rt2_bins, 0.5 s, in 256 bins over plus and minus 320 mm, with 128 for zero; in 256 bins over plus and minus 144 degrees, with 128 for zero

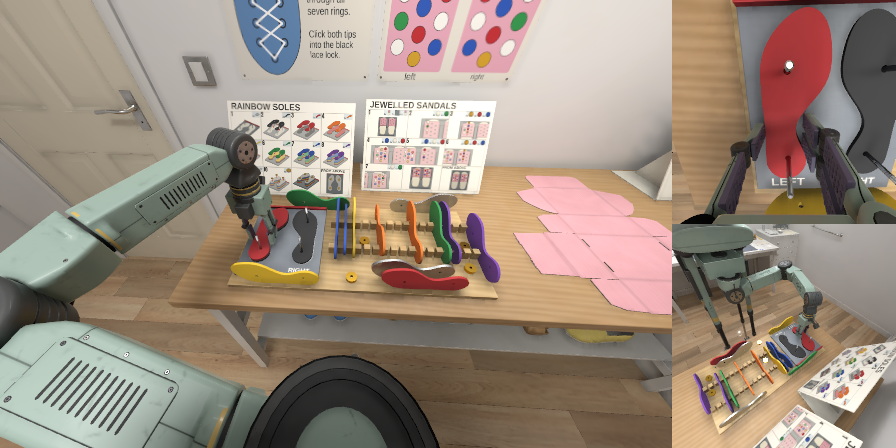R 636 225 48, 0 0 -100, -3 -100 0, 46. Base. Head 3 45. Camera 237 4 497, 71 4 -71, 5 -100 0

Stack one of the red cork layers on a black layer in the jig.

0 128 128 128 128 128 128 135 128 128 128 128 128
